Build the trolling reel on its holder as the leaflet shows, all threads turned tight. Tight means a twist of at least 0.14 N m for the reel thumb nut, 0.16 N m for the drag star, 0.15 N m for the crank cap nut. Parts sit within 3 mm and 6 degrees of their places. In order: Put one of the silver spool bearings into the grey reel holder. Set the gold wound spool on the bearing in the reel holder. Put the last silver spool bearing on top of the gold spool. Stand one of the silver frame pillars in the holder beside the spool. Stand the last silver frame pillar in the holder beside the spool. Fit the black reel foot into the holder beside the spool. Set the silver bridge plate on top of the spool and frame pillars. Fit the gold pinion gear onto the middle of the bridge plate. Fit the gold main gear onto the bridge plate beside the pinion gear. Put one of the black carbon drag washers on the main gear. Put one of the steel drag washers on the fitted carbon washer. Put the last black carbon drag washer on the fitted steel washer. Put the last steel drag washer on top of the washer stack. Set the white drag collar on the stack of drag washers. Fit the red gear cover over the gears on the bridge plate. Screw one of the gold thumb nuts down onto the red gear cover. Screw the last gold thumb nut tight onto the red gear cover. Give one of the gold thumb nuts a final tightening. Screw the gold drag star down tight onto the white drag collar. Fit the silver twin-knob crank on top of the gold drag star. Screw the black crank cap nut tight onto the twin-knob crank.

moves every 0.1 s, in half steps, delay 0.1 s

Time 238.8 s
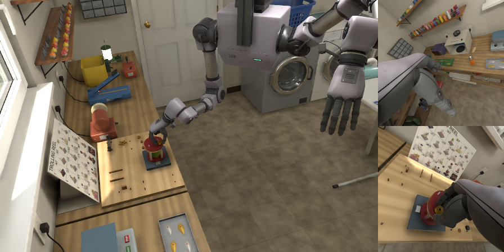C536 R443742554501600501400501495023t516526624i522565625m505564626r488543556l472540551e518713614 L585622421500600500548500588096t515512623i526395624m505394625r484394622l460398603e636567511

R500500500498386500500t500499500m500503500r500498506l500499505
R500500500498384500500t500501500i500501500r500500505l500499504
R502500500498386500500i500499501r500500504l500499504
R504500502498386498500i500498501
R502500502498384496500t500503500i500501500m500499500
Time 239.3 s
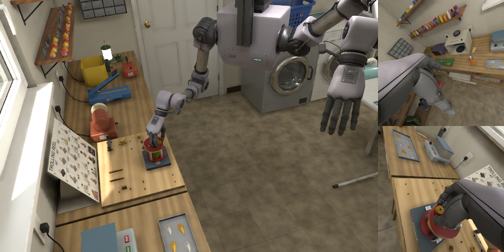C536 R443742554499600501456501410030t515525624i523570625m505569625r489540565l473538559e498709642 L585622421500600500548500588096t515512623i526395624m505394625r484394622l460398603e636567511

R500500504500386496500t500511498i500497499m500495499r500500499l500500499
R500500504500386498500t501516495i499493498m500492497r500500497l500500497
R500500502498386498500t500510497i500495499m500496498
R498498500498388496500t500503500m500498500r500500497l500500498
R500496498500386496500t498494502i500505501m500502501r500500497l500500498
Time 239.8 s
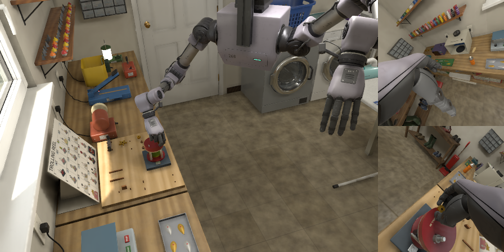C536 R443743556498600501557502418016t516534622i522565624m505565624r489540563l473538556e465696647 L585622421500600500548500588096t515512623i526395624m505394625r484394622l460398603e636567511

R500496498500392496500r500501498l500501498
R502496498500430498500t498495501r500501501l500501500
Rt500495501i500500501m500503501r500500506l500499505
R500500502502496498500t500496501l500499504
Rt500497500l500499503
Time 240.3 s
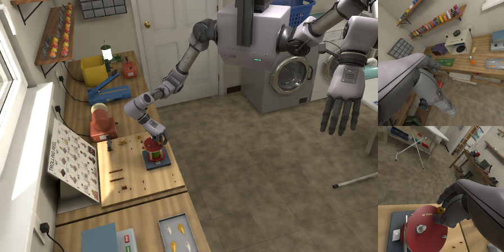C536 R443742555500600500594500467027t515526625i522569625m505568625r489540564l473538558e463700627 L585622421500600500548500588096t515512623i526395624m505394625r484394622l460398603e636567511

R500500498500500500500
hold
Rt500503500i500497500m500498500
R500500500500502500500t500506500i499494500m500495500
R500500498500504500500i499494500m500495500
R500500498500504500500t500505500i499493500m500495500
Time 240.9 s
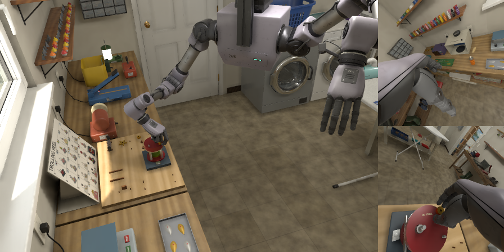C536 R443742555500600500594500467024t515527625i522566626m505566626r489540566l473537559e463700627 L585622421500600500548500588096t515512623i526395624m505394625r484394622l460398603e636567511

R500500500500504500500t500499500i499493500m500495500
R500500500500506500500t500499500m500494500
R500500500500506500500t500503499i500497499m500499499
R498500500500508500500t501512497i500494498m500497498r500500499l500500499
R498500500500518500500t502520494i499491496m500494496r500500497l500500497
